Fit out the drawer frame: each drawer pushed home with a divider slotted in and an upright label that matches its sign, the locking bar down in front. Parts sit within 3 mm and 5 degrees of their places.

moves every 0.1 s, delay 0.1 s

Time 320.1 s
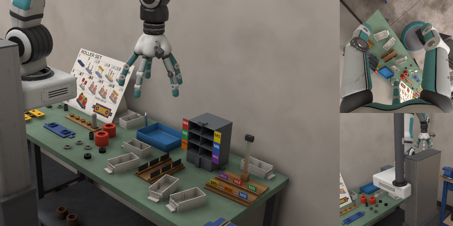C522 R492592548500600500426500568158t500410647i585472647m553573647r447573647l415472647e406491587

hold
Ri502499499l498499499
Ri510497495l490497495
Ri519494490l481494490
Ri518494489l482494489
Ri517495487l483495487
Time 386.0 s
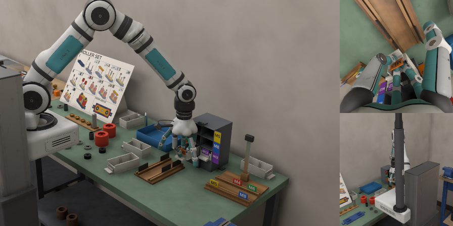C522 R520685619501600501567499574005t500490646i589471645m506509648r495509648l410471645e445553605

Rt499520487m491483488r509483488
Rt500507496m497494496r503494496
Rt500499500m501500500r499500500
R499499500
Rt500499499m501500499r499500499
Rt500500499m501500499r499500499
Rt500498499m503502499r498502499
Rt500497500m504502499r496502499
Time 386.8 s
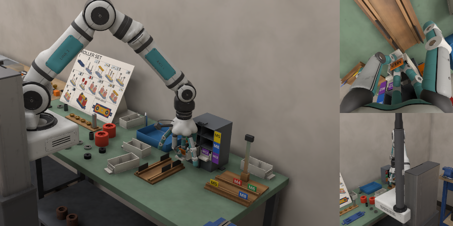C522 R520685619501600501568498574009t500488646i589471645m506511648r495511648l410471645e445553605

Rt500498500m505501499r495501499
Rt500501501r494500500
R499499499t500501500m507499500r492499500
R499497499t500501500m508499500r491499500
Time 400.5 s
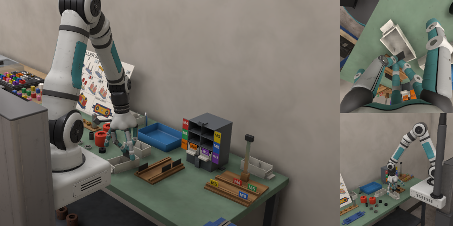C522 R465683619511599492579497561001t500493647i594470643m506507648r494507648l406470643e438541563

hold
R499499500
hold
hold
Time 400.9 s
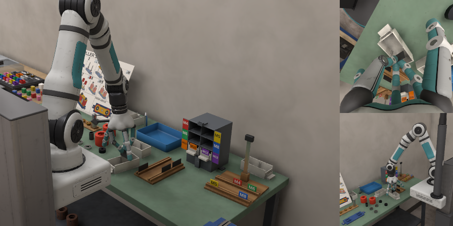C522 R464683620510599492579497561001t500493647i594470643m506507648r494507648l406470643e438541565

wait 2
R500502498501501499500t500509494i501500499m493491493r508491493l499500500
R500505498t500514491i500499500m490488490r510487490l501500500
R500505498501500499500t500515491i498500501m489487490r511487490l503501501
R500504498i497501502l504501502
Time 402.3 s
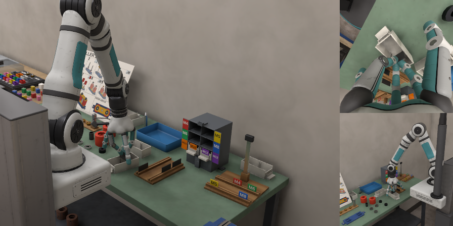C522 R463686620508600497580495560000t500493646i589471645m506506648r494506648l410471645e439541565

R500502498503500502500
R501503498503500502500
R501505498502500502500
R500507498502500501500
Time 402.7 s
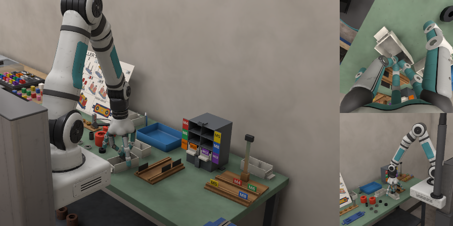C522 R463687620506600501580495560000t500493646i589471645m506506648r494506648l411471645e440541565

R500509498
R501511498501500501500
R501510498
R500508498
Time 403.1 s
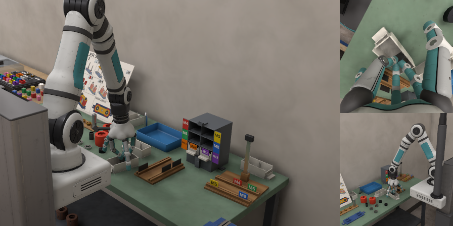C522 R463692620504600503580495560000t500493646i589471645m506506648r494507648l411471645e442543568

R500504499501500500500
hold
hold
hold
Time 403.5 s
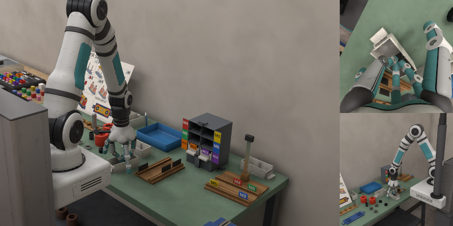C522 R463694620504600503580495560000t500494646i589471645m506506648r494506648l411471645e442544569

hold
R499499499
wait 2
R500499499
hold
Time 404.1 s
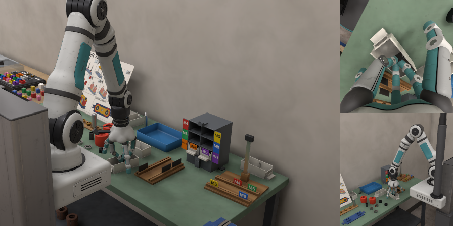C522 R463694620504600504580495560000t500494646i589471645m506506648r494507648l411471645e442544569

hold
Rt500507496m494493495r506493495
Rt500499500m500499500r500499500
Rm500501500r500501500
Rm500501500r500501500
Rt500500499m500501499r500501499
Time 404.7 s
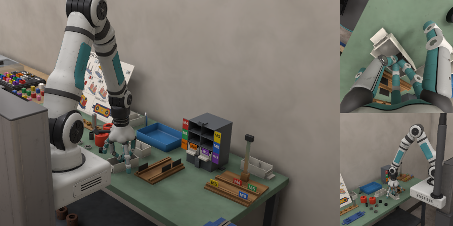C522 R463694620504600504580495560003t500491647i589471645m507508649r493508648l411471645e442544569

Rt500499499m500501499r500501499
Rt500495499i502500499m502503499r498503499l498500499
Rt500494500i511496494l489496494
Rt500497500i516495491m501502499r500502499l484495491
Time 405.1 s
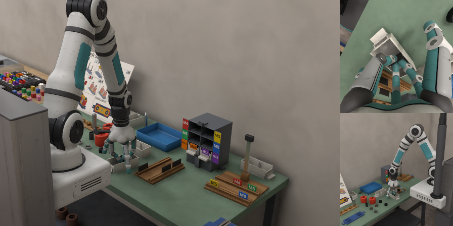C522 R463694620504600504580495560008t500489646i591471644m508510647r492510647l410471644e442544569

Rt500500501i513496492l487496492
Ri512496491m499500500l488496491
Ri509497493m499500500l491497493
R500496499
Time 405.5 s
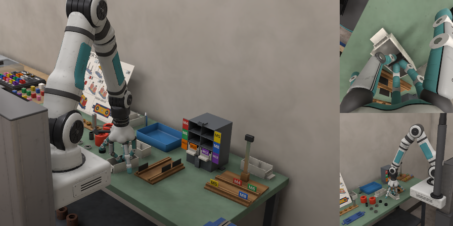C522 R463694620504600504580495560010t500487647i608465633m508511647r492511647l392465634e442544569

R500490499i503499497l497499497
R504484496500499500500
R512478492500497500500i502499498l498499498
R524478487499496501500i503499497l497499497
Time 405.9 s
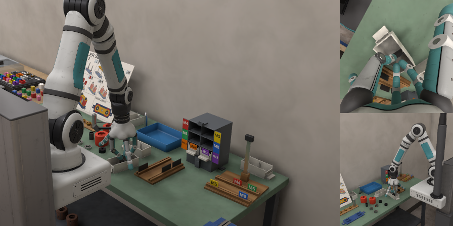C522 R464689619504600504579495561010t500487647i611464631m508511647r492511647l390464631e441542566

R536482481499496501500
R543488477499496501500i501500499
R545494475499497500500i501500499
R545499475500498500500
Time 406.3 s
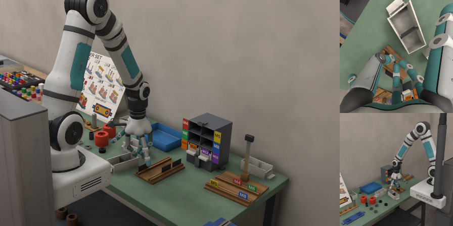C522 R483682610502600503575497566010t500487647i611464631m508511647r492511647l388464630e446540557

R545500474500498500500i502499498
R546500474499498499500
R546500473499498499500
R546500474i501500499
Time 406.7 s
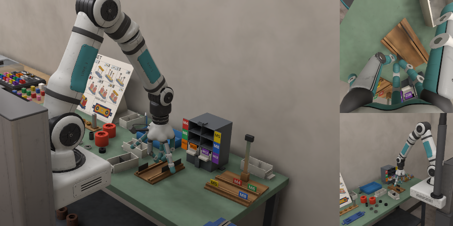C522 R501683602502600502573497568010t500487647i612463630m508511647r492511647l388464630e452541555

R546500474499498500500
R545500474
R545500474499498499500
R545499474500498499500i502499498
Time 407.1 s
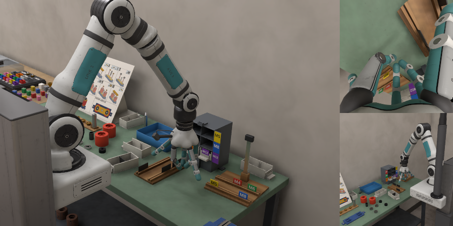C522 R522683591501600502571498570010t500487647i611464631m508511647r492511647l388464630e462544553

R545499474500498500500
R545500474499498500500
R545500474499498499500
R545500475499497499500
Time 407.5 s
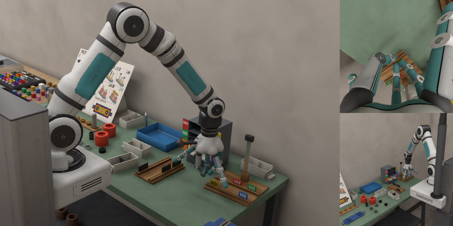C522 R545683579501600501568499573010t500487647i613463629m508511647r492511647l388464630e476551550

R545499475499496500500
R543500475499496500500
R539500477499496500500
R530499483499497500500
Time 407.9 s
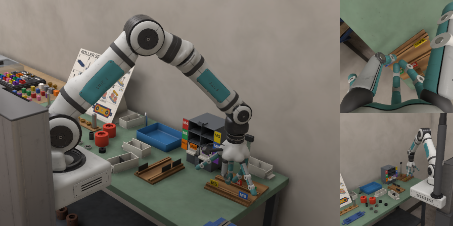C522 R562683570500600500564500577010t500487647i613463629m508511647r492511647l388464630e484557547

R518499490500498499500
R509499495500499499500
R503499497
R501499499
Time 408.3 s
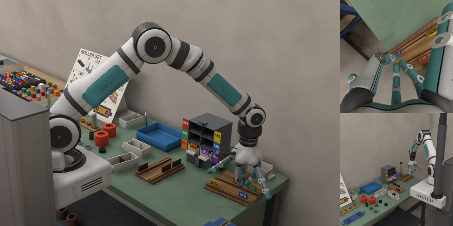C522 R570683566500600500562500578010t500487647i613463629m508511647r492511647l388464630e490561546

hold
hold
hold
R499499499
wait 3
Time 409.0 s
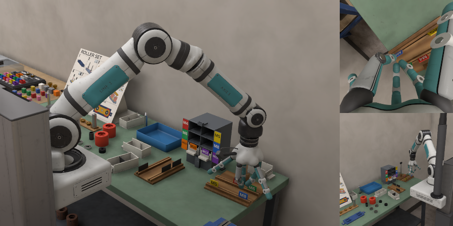C522 R571683566500600500562500578010t500487647i613463629m508511647r492511647l388464630e490561545

hold
hold
R498499500
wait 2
R499499500
hold
R499500500t500498500m501501500r499501500
R500505501500499500500
R502510503
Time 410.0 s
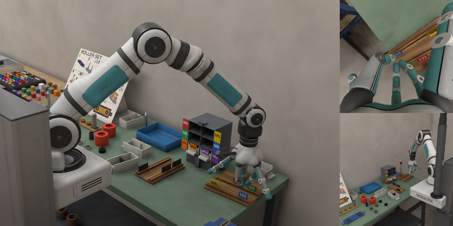C522 R571684566500600500562500578011t500486647i613463629m508511647r492511646l388464630e490562546

R503515504
R503518503
R501516502
R499511500
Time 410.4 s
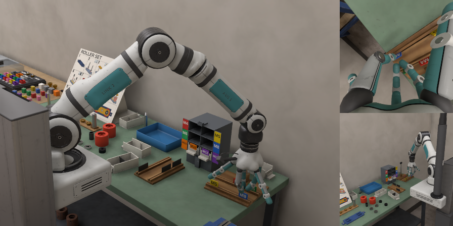C522 R572690568500600500562500579013t500485647i613463629m509512647r491512647l388464630e493566547

R499504500
R499501499
hold
hold
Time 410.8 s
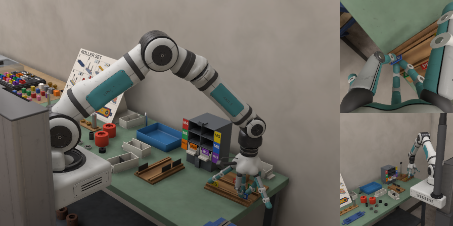C522 R572693568500600500562500579013t500485647i613463629m509512647r491512647l388464630e495567547

R499499500t500502500m499498500r501499500l499500499
Rt500505500m497496500r503496500
Rt500505500m497495500
Rt500506500m496495500r503496500
Rt500505500m495494502r504495500
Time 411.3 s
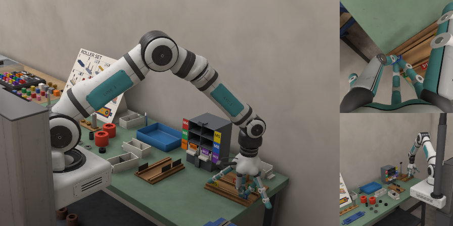C522 R572693568500600500562500579005t500490647i613463629m507508648r493509647l390464631e495567547

Rr505494502
Rt500502498m496496496
Rt500506496i498501502m494493493r504495494l499500499
R499498500t500507496i494502505m494493493r505495492l503501502
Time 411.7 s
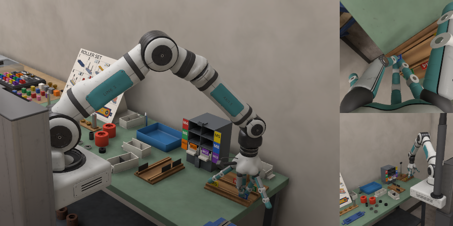C522 R572693568500600500562500579002t500492647i613463629m506506650r493507651l390464632e494567547

R499493500i493503506l505501504
R498486500i494502505l504501504
R495479501499501499500t500505497i494502505l502501502
R489474503499503498500i494502505
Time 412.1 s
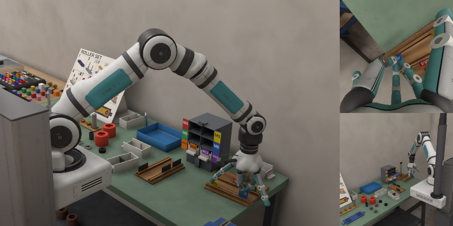C522 R572689568500600500562500579001t500493647i606466635m506507649r493508648l396466637e493566547

R476474508499505498500i494502504l502501501
R463477513498506497500
R455485517498505497500
R452493519499503499500i497501502l504501503
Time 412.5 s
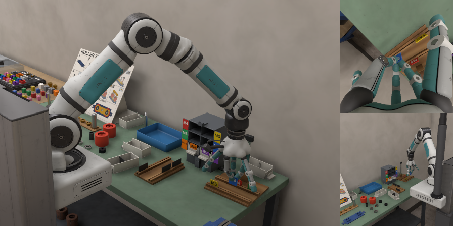C522 R557679573505600497568499573001t500493647i599468640m506507649r493508648l399467639e479552548

R451498519500502500500i496501502l505501503
R450499519500502500500
R450499518500502500500
R450498518499502500500i498501501l502501501
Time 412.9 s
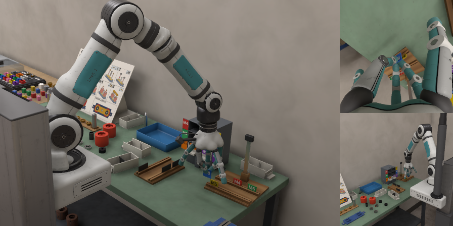C522 R538679580506600496570498571001t500493647i595469642m506507649r493508648l404469642e469547550

R451498519
R451499519500501499500
R451499518500502499500l502501501
R451498518
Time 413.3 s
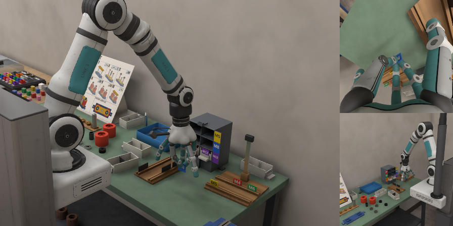C522 R513678589508600495572498569001t500493647i594470643m506507649r493508648l405469643e454540550

R451498519500501500500
R451499518500502500500
R451499518500502500500
R451500518500502500500
